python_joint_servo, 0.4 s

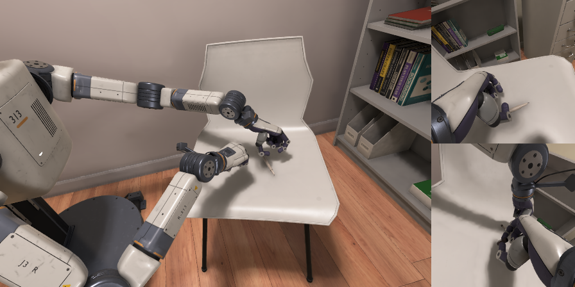R joints 38 26 -48 97 34 -46 23, 617 -15 499, 24 31 -92, 80 47 37, 0, tips 18 35 106, 19 54 108, 6 44 65, -9 41 57, -21 40 52. L joints 65 7 -63 53 44 -51 51, 751 -19 500, 3 -36 -93, -100 -1 -2, 15, tips 17 -25 107, 17 -68 108, 6 -44 74, -10 -40 66, -21 -39 60. Torso joints 308. Camera 499 -555 1029, 9 78 -62, 97 -21 -12
right.servo_j([0.671, 0.455, -0.844, 1.699, 0.586, -0.799, 0.396])
right.gripper.move(0.000)
right.move_thumb(0.018, 0.035, 0.106)
right.move_index(0.019, 0.054, 0.108)
right.move_middle(0.006, 0.044, 0.065)
right.move_ring(-0.009, 0.041, 0.057)
right.move_little(-0.021, 0.040, 0.052)
left.servo_j([1.136, 0.131, -1.106, 0.925, 0.760, -0.884, 0.892])
left.gripper.move(0.015)
left.move_thumb(0.017, -0.025, 0.107)
left.move_index(0.017, -0.068, 0.108)
left.move_middle(0.006, -0.044, 0.074)
left.move_ring(-0.010, -0.040, 0.066)
left.move_little(-0.021, -0.039, 0.060)
torso.move(0.308)

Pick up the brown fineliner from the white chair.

right.servo_j([0.622, 0.518, -0.729, 1.697, 0.834, -0.679, 0.443])
right.move_thumb(0.018, 0.039, 0.104)
right.move_index(0.020, 0.049, 0.105)
right.move_middle(0.006, 0.045, 0.063)
right.move_ring(-0.010, 0.042, 0.057)
right.move_little(-0.021, 0.042, 0.051)
left.servo_j([1.128, 0.134, -1.108, 0.933, 0.753, -0.882, 0.899])
left.gripper.move(0.016)
left.move_middle(0.006, -0.044, 0.075)
